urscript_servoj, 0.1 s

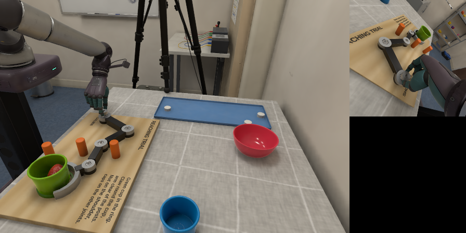R joints 41 70 67 118 84 -95 -22, 437 -42 68, -1 0 -100, 9 -100 0, 13, tips 14 28 125, 17 66 125, 6 45 70, -10 41 63, -21 40 56. Torso joints 645. Base. Camera 844 -728 498, -14 84 -52, 98 17 1
servoj([0.7219, 1.2190, 1.1643, 2.0535, 1.4669, -1.6565, -0.3858])
rq_move(221)
set_thumb([0.014, 0.028, 0.125])
set_index([0.017, 0.066, 0.125])
set_middle([0.006, 0.045, 0.070])
set_ring([-0.010, 0.041, 0.063])
set_little([-0.021, 0.040, 0.056])
set_torso([0.645])
set_base([0.000, 0.000, 0.0000])

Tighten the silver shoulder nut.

servoj([0.7218, 1.2192, 1.1649, 2.0526, 1.4676, -1.6566, -0.3859])
rq_move(213)
set_thumb([0.015, 0.025, 0.125])
set_index([0.015, 0.069, 0.125])
set_middle([0.006, 0.045, 0.069])
set_base([0.000, 0.000, 0.0001])
